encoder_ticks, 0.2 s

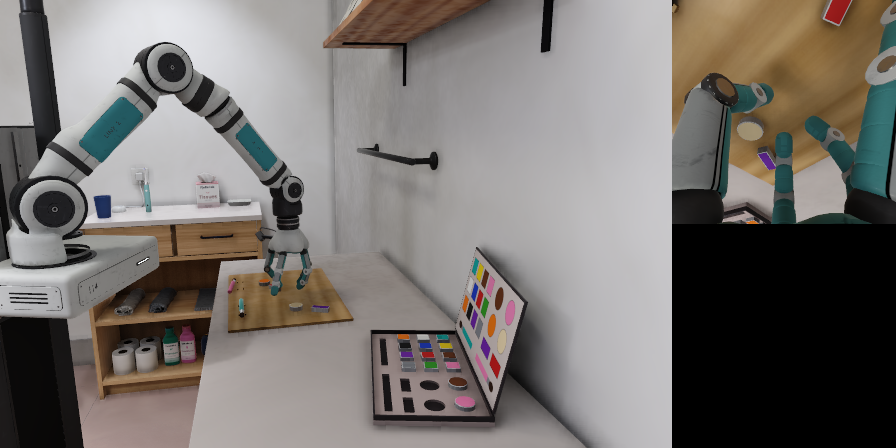R joints -45 37 102 0 41 35, 440 383 59, 0 0 -100, 98 19 0, 42, tips 0 -29 147, 108 -35 134, 17 24 147, -17 23 147, -112 -36 129. Torso joints 663. Base. Camera 717 -851 474, -12 97 -20, 99 12 -2
1533,2464,3212,2043,2514,2446,42,0,-29,147,108,-35,134,17,24,147,-17,23,147,-112,-36,129,663,0,0,2048

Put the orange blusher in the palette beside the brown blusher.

1469,2472,3198,2053,2520,2494,42,0,-28,147,110,-36,131,17,23,147,-17,23,147,-113,-36,129,663,0,0,2048
